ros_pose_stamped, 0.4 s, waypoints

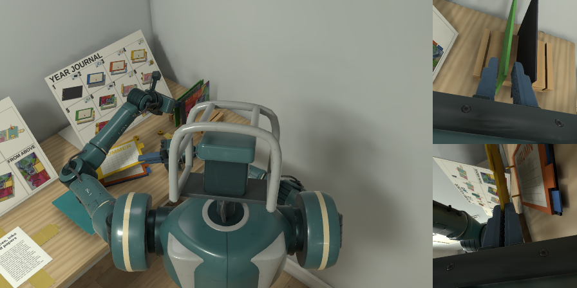R 444 255 66, -1 99 -16, 5 -16 -99, 3. L 673 159 121, 67 -46 -58, -57 -82 -1, 20. Base. Camera -556 30 1071, 73 -1 -68, -1 -100 0
right_pose: {position: {x: 0.4440, y: 0.2548, z: 0.0665}, orientation: {x: -0.762, y: -0.023, z: -0.014, w: 0.647}}
right_gripper: {position: 0.0032}
left_pose: {position: {x: 0.6732, y: 0.1592, z: 0.1211}, orientation: {x: 0.848, y: -0.266, z: 0.439, w: 0.134}}
left_gripper: {position: 0.0197}
base: {forward: 0.0000, left: 0.0000, turn_left: 0.000}

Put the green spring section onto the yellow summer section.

right_pose: {position: {x: 0.4440, y: 0.2568, z: 0.0565}, orientation: {x: -0.761, y: -0.023, z: -0.015, w: 0.649}}
right_gripper: {position: 0.0004}
left_pose: {position: {x: 0.6752, y: 0.1572, z: 0.1171}, orientation: {x: 0.848, y: -0.266, z: 0.440, w: 0.133}}
left_gripper: {position: 0.0000}
base: {forward: 0.0001, left: -0.0002, turn_left: 0.000}
